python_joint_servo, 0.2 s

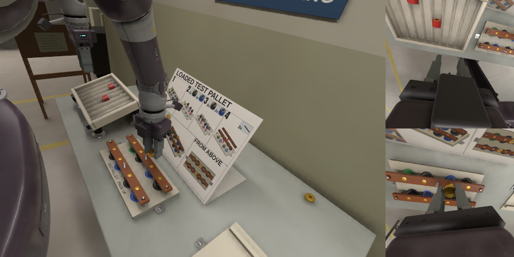R joints -40 47 23 79 -1 31 -158, 400 99 105, 0 -2 -100, 33 -94 1, 29. L joints 44 6 37 94 0 42 -44, 321 442 265, 1 0 -100, 0 -100 0, 40. Torso joints 853. Base. Camera 192 -302 514, 54 61 -57, 79 -60 11
right.servo_j([-0.706, 0.828, 0.406, 1.373, -0.018, 0.546, -2.756])
right.gripper.move(0.029)
left.servo_j([0.770, 0.109, 0.650, 1.641, 0.004, 0.735, -0.770])
left.gripper.move(0.040)
torso.move(0.853)
base.move(0.000, 0.000, 0.000)

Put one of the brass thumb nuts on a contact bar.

right.servo_j([-0.760, 0.880, 0.387, 1.316, -0.003, 0.560, -2.864])
right.gripper.move(0.000)
left.servo_j([0.769, 0.108, 0.650, 1.642, 0.005, 0.736, -0.770])
